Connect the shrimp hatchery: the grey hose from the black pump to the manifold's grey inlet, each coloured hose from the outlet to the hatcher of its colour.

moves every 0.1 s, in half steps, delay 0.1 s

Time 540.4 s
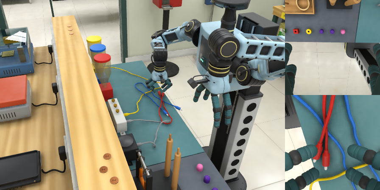C535 R525714568501600495402500482028t519479609i519523610m481523609r481477610e532666648 L556632423500600500468500595112t519566631i519434631m481434631r481566631e629592441

R512540523465494493500t500503499i500496499m500496499r500505499
R511536519464496494500t500508496i500489494m500489494r500511494
R511530512466498495500t500513492i500483488m500483488r500517488
R507522507471498494500t500503499i500496498m500496498r500505498
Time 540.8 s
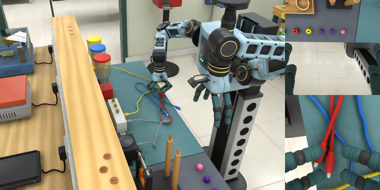C535 R527720571505597478402500478015t519484607i519515606m481515606r481485606e540656659 L556631424500600500468500595112t519566631i519434631m481434631r481566631e629592441

R504516505478500496500t500496503i500506505m500506505r500494505
R501510502485500496500
R501510502r500490508
R500504500494500499500r500496502
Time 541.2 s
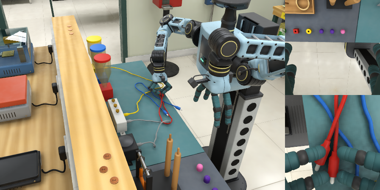C535 R528723571508594466402500478016t519483608i519516608m481516608r481484608e542650661 L556631424500600500468500595112t519566631i519434631m481434631r481566631e629592441

Rr500498501
Rr500498501
hold
Rt500499502r500497502
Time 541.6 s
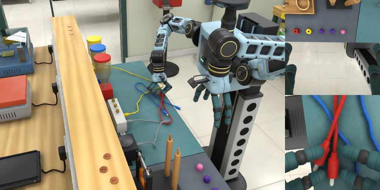C535 R528723571508593465402500478019t519483608i519518609m481518609r481483608e543650662 L556631423500600500468500595112t519566631i519434631m481434631r481566631e629592441

Rt500504501i500495500m500495500r500503501
Rr500504501
Rt500504501i500495500m500495500r500504501
Rt499504501i500495500
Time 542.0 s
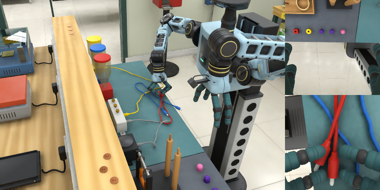C535 R528723572508593465402500478012t519486608i519514609m481514609r481486608e543650662 L556631424500600500468500595112t519566631i519434631m481434631r481566631e629592441

Rt499504501i500495500m500501500r500499501
Rt500504501i500495500m500501500
Rt500504501i500495500r500499500
R503502500t500504501i500495500
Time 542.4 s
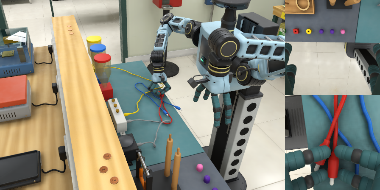C535 R527723572508593465402500478000t519492609i519508609m481515609r481486609e543650662 L556631423500600500468500595112t519566631i519434631m481434631r481566631e629592441

Rt500500499i500499499m500498499r500502499
Rt500501498i500496496m500494497r500506497
Rt500503496i500493493m500491494r500510494
Ri500492494m500491494
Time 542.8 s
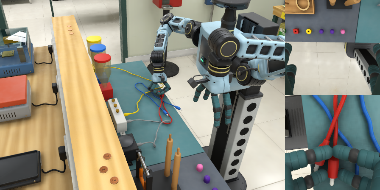C535 R527723571508593465402500478000t518493608i519506608m481513608r481487608e543650662 L556631423500600500468500595112t519566631i519434631m481434631r481566631e629592441

Ri500494495
R501496502
hold
R500496500
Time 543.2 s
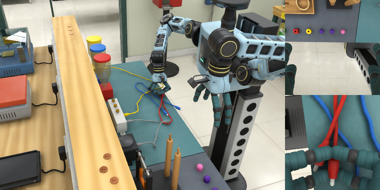C535 R528723572508593465402500478000t518494607i519505607m481513608r481488608e543650662 L556631423500600500468500595112t519566631i519434631m481434631r481566631e629592441

hold
Rt500502500i500497498m500494497r500505497
Rt500498501i500502500m500499499r500501499
R498494501r500501500
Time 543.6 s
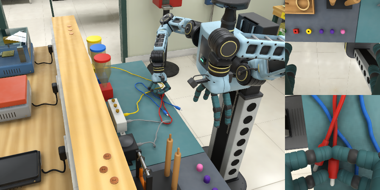C535 R527723571508593465402500478000t518493608i519506608m481513608r481487608e543650661 L556631423500600500468500595112t519566631i519434631m481434631r481566631e629592441

R496486501500498500500m500498499
R484474502500494500500r500502499
R470466499500488500500t500502498i500496497m500494496r500506496
R444468498500478500500t500505497i500493495m500491494r500509494
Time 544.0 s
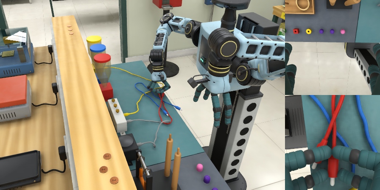C535 R525720571509593465403500476000t518492608i519507607m481513608r481487609e542649661 L556631423500600500468500595112t519566631i519434631m481434631r481566631e629592441

R420478496500470500500i500493495m500491494r500509494
R400488495500462500500t500502500i500497499m500494497r500505497
R390494495500458500500t500498502i500502502m500499500r500501500
R387498498500456500500t500498501i500502501
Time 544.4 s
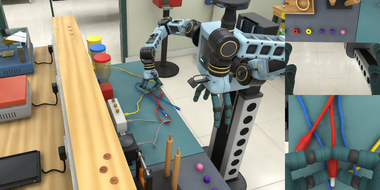C535 R512717571515593467409500459000t518493608i519506607m481513608r481488608e537656657 L556631423500600500468500595112t519566631i519434631m481434631r481566631e629592441

R389502496500456500500r500501499
R402512497498462501500t500501498i500498498m500496497r500504497
R420526499500470503500t500504497i500495496m500493495r500507495
R444532498500478503500t500505497i500493495m500491494r500509494
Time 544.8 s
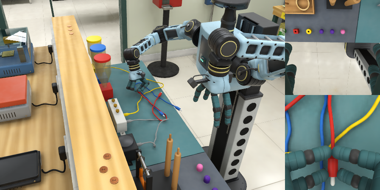C535 R496718570522593471420500440000t518493607i519506607m481513608r481488608e530665647 L556631423500600500468500595112t519566631i519434631m481434631r481566631e629592441

R464532501501486502500t500504498r500508495
R480524502501492502500t500500501i500500501m500497498r500503498
Rt500498501i500502501m500499499r500501499
Rt500498501i500502501
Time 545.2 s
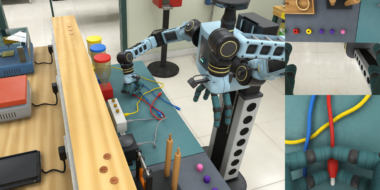C535 R491723570524593473424500435000t518493608i519506607m481513608r481488608e528667644 L556631423500600500468500595112t519566631i519434631m481434631r481566631e629592441

R500502500
Rt500501499i500498499m500497498r500504498
Rt500504497i500495496m500493496r500507496
Rt500505497i500493495m500492495r500509495
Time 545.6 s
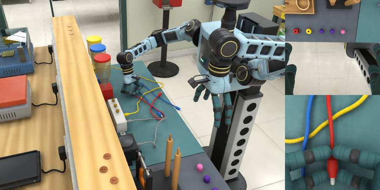C535 R491723570523593473424500435000t518493607i519506607m481513608r481488608e527667643 L556631423500600500468500595112t519566631i519434631m481434631r481566631e629592441

Rm500492495r500508495
R503494500506500505500t500500499i500498498m500495496r500506496
R505486496514500512500t500492501i500507501m500501499r500499499
R510486493526500523500t500486502i500516503m500508501r500492501
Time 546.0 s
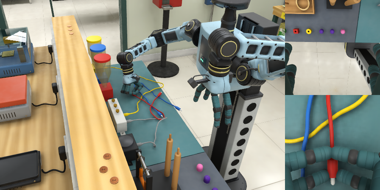C535 R491722570521595475424500435000t518491607i519506606m481513608r481488608e527667643 L556631424500600500468500595112t519566631i519434631m481434631r481566631e629592441

R513492491537500530500t500486502i500517503m500509501r500491501
R513506491539500534500i500512502m500508501r500491502
R511518492535500531500m500504501r500496501
R507524493524500522500t500499500i500502500
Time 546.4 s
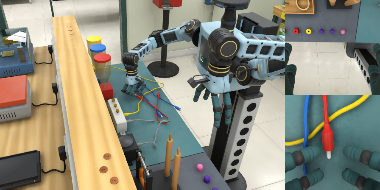C535 R492723569506600494424500435028t518478609i519522609m481521609r481479609e525668640 L556631423500600500468500595112t519566631i519434631m481434631r481566631e629592441

R505524496
R504518499506500505500t500501500i500499500
hold
hold
